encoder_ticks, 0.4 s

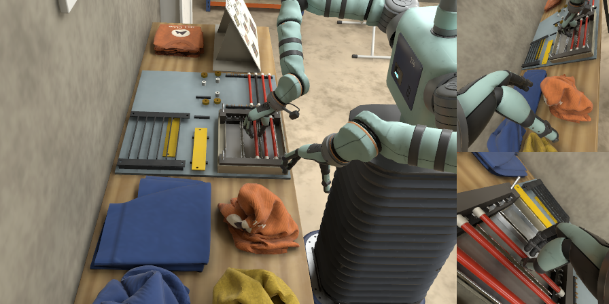R joints 92 41 -109 113 57 -77 136, 462 -77 51, 0 -1 -100, 100 1 0, 11, tips 13 27 105, 20 51 105, 5 52 106. L joints 80 114 -76 127 126 -49 -1, 393 333 261, 0 0 -100, -77 64 0, 81, tips 13 10 103, 18 -89 104, 3 -90 105. Torso joints 263. Base. Camera 600 1022 927, -4 -75 -66, -100 1 5
3095,2510,807,3334,2701,1168,3601,11,13,27,105,20,51,105,5,52,106,2954,3342,1180,3492,3483,1492,2033,81,13,10,103,18,-89,104,3,-90,105,263,0,0,2048

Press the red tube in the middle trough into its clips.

3103,2517,813,3346,2717,1158,3611,0,13,36,105,20,43,105,6,42,105,2954,3342,1180,3492,3483,1492,2033,81,13,10,103,18,-89,104,3,-90,105,263,0,0,2048
